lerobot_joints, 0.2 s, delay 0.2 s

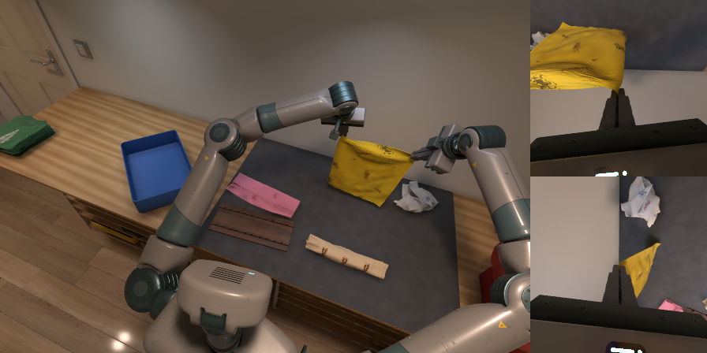R joints 127 38 -103 72 -68 70 -59, 782 -243 1207, 54 32 -78, -83 4 -56, 2. L joints 119 7 -88 60 85 -87 -112, 792 1 1193, 56 -3 -83, -20 96 -17, 3. Torso joints 571. Base. Camera -41 -122 1820, 60 30 -74, 49 -87 3
{"right_j1.pos": 126.6, "right_j2.pos": 38.2, "right_j3.pos": -102.8, "right_j4.pos": 72.1, "right_j5.pos": -68.4, "right_j6.pos": 69.5, "right_j7.pos": -59.1, "right_grip.pos": 1, "left_j1.pos": 118.7, "left_j2.pos": 7.1, "left_j3.pos": -88.1, "left_j4.pos": 60.4, "left_j5.pos": 85.4, "left_j6.pos": -87.0, "left_j7.pos": -111.5, "left_grip.pos": 2, "t1.pos": 571.2, "forward.pos": 0.0, "left.pos": 0.0, "turn_left.pos": 0.0}

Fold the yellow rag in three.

{"right_j1.pos": 127.0, "right_j2.pos": 37.4, "right_j3.pos": -102.7, "right_j4.pos": 70.7, "right_j5.pos": -68.3, "right_j6.pos": 70.3, "right_j7.pos": -59.5, "right_grip.pos": 0, "left_j1.pos": 117.7, "left_j2.pos": 7.1, "left_j3.pos": -88.3, "left_j4.pos": 61.2, "left_j5.pos": 84.7, "left_j6.pos": -86.6, "left_j7.pos": -107.9, "left_grip.pos": 0, "t1.pos": 571.2, "forward.pos": 0.0, "left.pos": 0.1, "turn_left.pos": 0.0}
